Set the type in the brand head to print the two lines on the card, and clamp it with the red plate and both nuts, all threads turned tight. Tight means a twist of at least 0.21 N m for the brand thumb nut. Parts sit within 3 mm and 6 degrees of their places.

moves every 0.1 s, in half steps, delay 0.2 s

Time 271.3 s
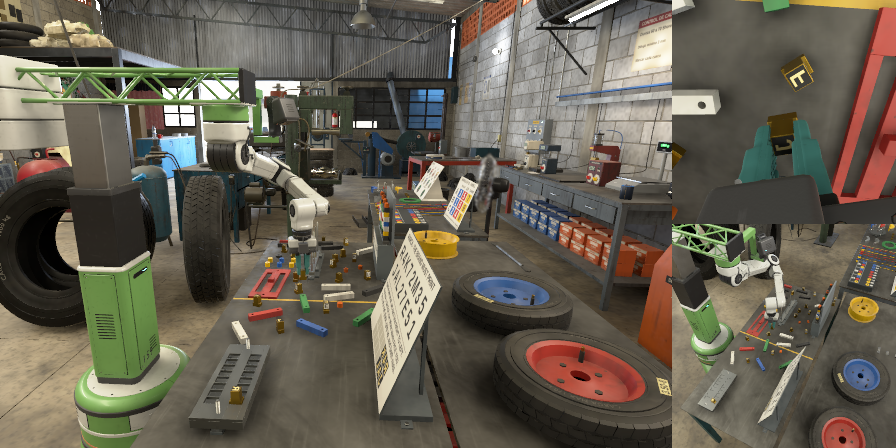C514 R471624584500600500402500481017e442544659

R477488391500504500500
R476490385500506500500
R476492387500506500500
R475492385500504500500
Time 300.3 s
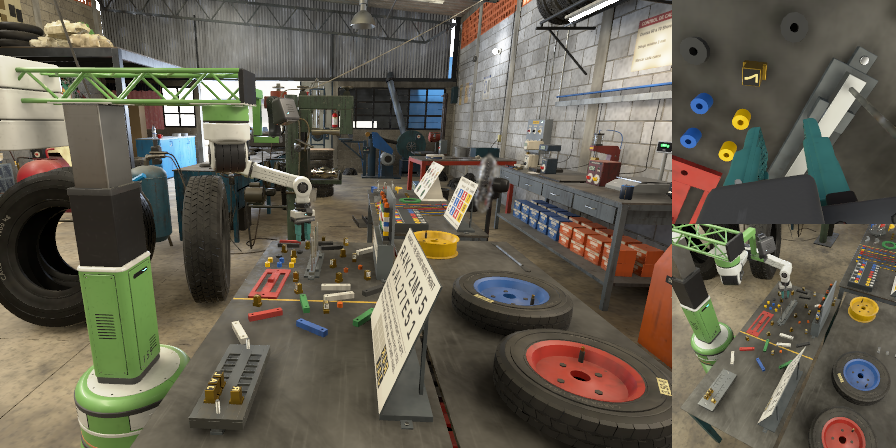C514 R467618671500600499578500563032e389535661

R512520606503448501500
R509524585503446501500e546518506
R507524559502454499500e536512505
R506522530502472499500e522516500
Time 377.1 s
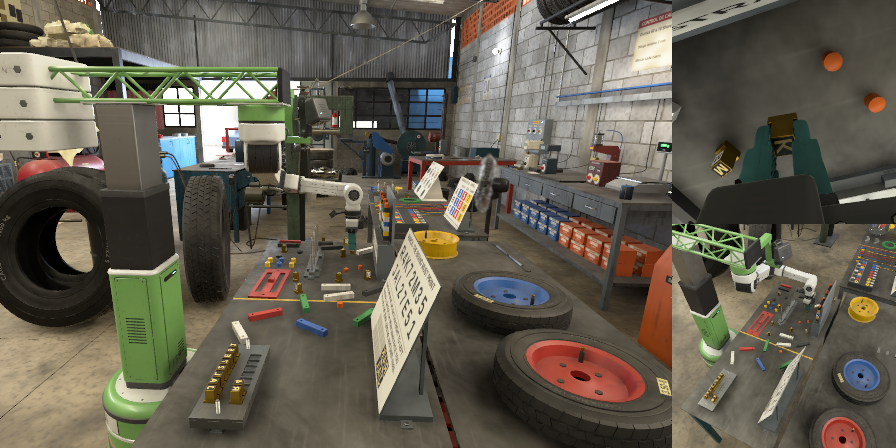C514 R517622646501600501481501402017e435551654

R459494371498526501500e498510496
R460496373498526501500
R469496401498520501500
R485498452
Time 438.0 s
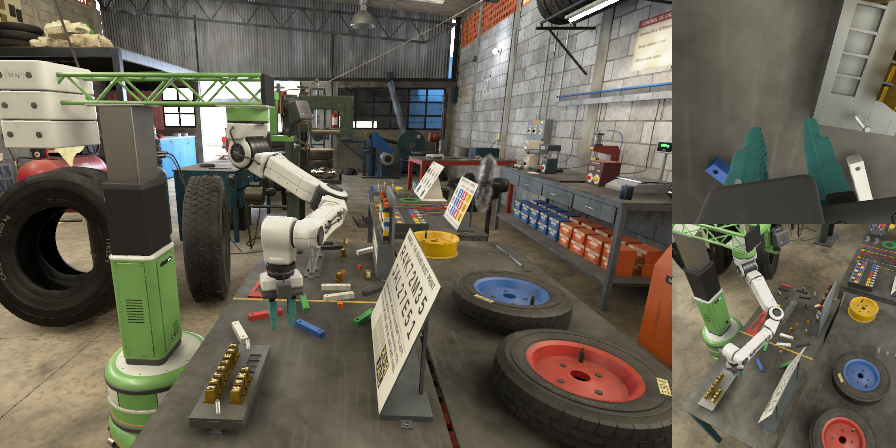C514 R472615478500600500407500462032e499554556

R554502623502458499500
R550502625503458501500
R548504626501458502500
R545502623501458502500e506518631
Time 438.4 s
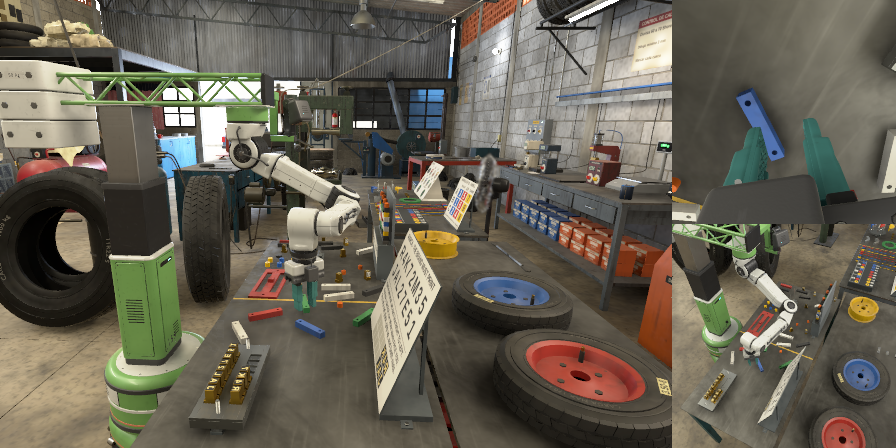C514 R483615504500600499423500436032e507560583

R540502618502460499500e499512625
R537502620502460499500e487512624
R535502625503458501500e475514630
R536502627501458502500e463508634
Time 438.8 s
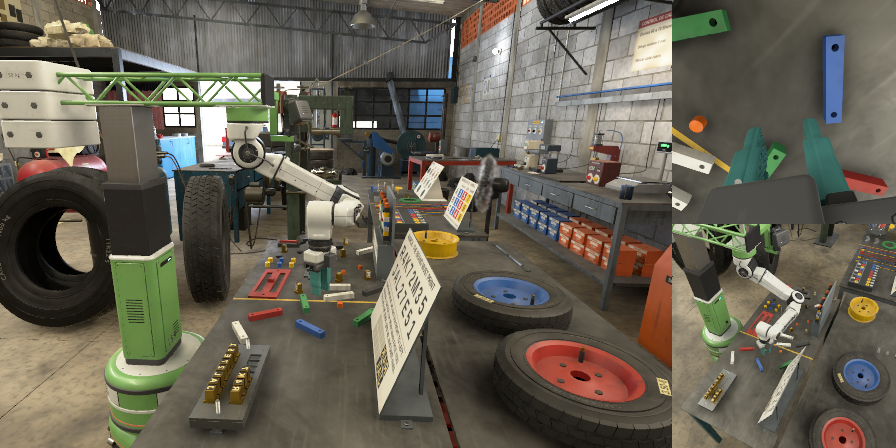C514 R492616530501600499446500416032e507563611

R532502629500458500500e453506635
R529502631500456500500e442502631
R524502631503456501500e432498625
R522502632503456501500e420494619
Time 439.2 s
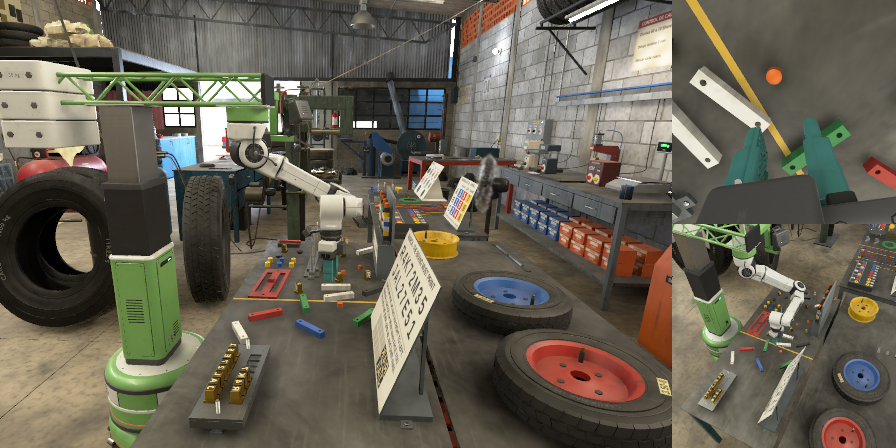C514 R499616558501600499475499403032e497565640

R521502633500456500500e410492611
R516502632500458500500e404488603
R512502632501458502500e398486592
R509502632501458502500e395484581
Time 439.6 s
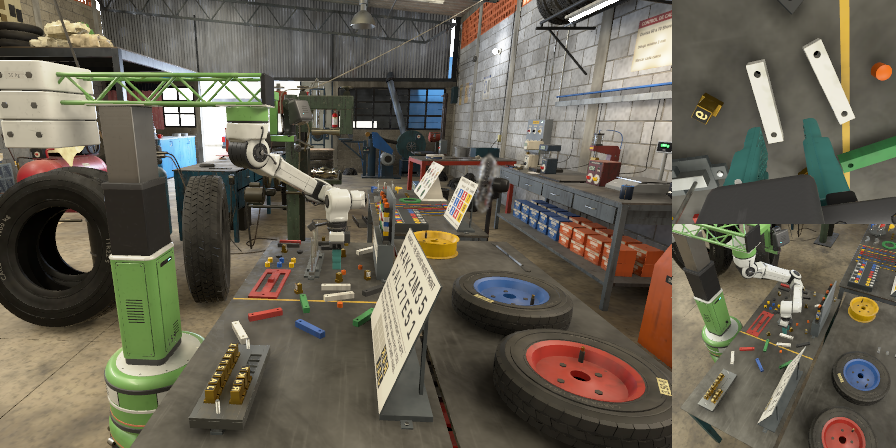C514 R503617586500600499507499400032e478563665

R507502632502456499500e391482569
R504502630502458499500e394482557
R500502623500460500500e400482545
R497500622500460500500
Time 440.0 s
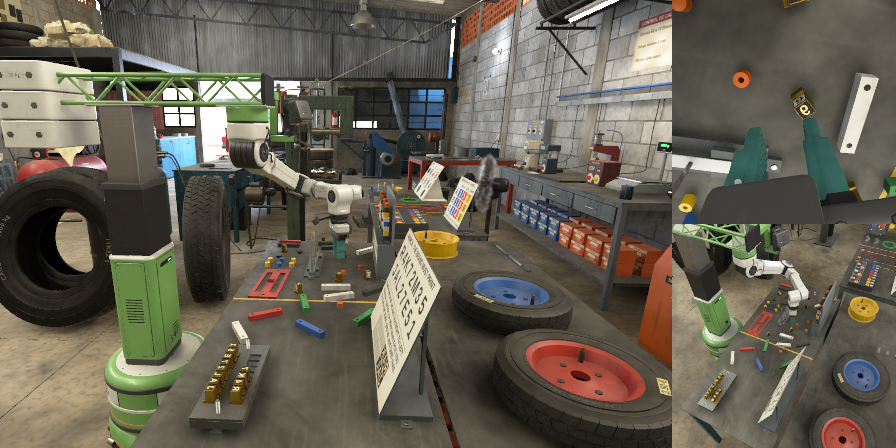C514 R504617614500600500538500407032e454560680

R494500628501460502500
R491502631500460500500
R489502632502458499500e417484516
R487500631502458499500e427482511
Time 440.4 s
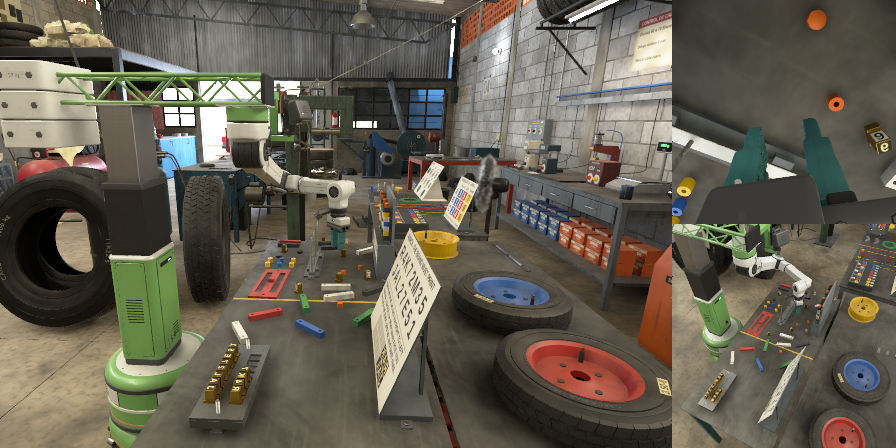C514 R503618642500600499563499423032e434557687

R484502630500458500500e436486505
R479504630500458500500e443490501
R477504630500460500500
R475506626502462499500
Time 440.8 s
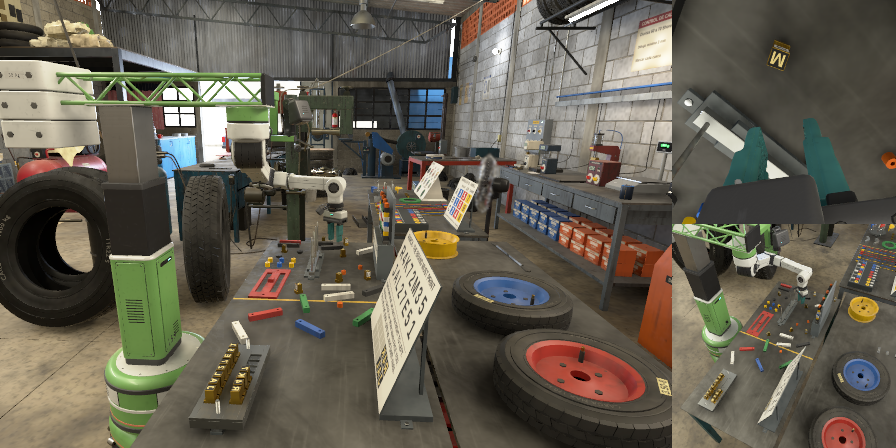C514 R500618670500600499584500446032e419554688

R475508621503462501500
R473510618501462502500e482492500
R471510621500462500500e487490502
R469512618502464499500e491496500
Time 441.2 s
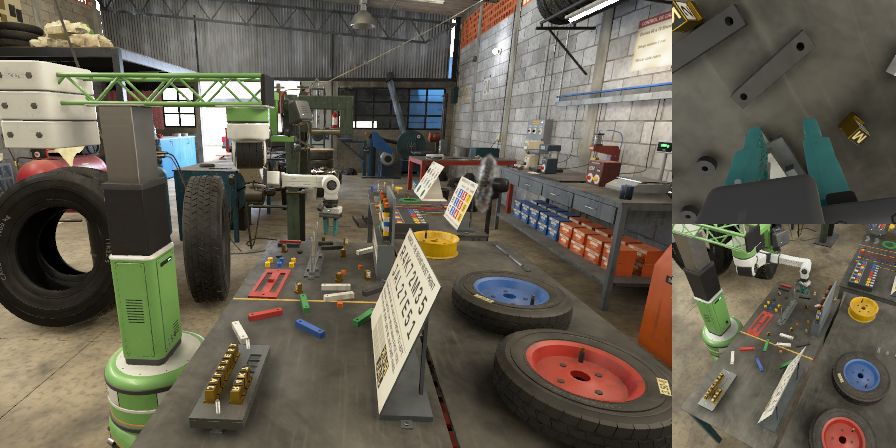C514 R494620696500600500596500473032e413553688

R470520602502468499500e500502500
R478522573502478499500
R489522541502488499500
R497514517500494500500
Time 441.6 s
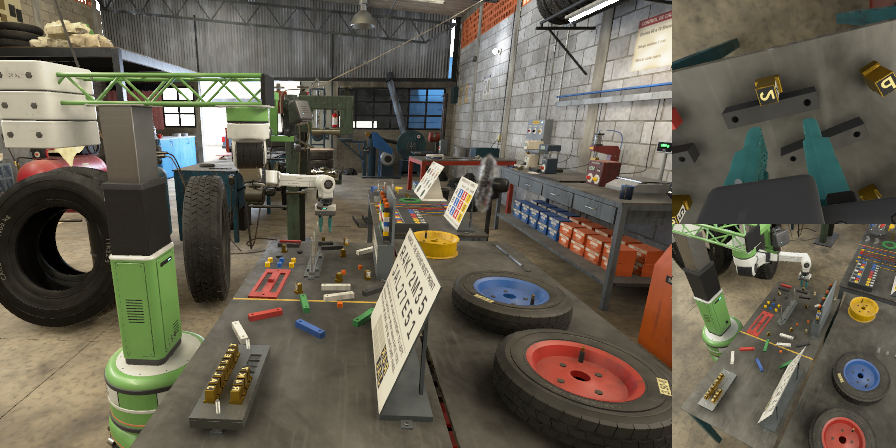C514 R488624718500600500600500495032e412553688

R498506505
hold
hold
R502500499
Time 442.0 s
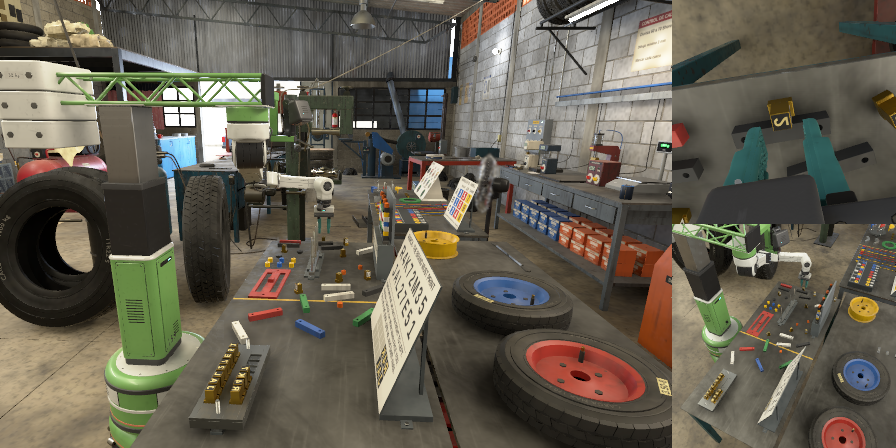C514 R487626720500600499600500498032e413554687

hold
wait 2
R497516499
R496532500500502500500
R497538499
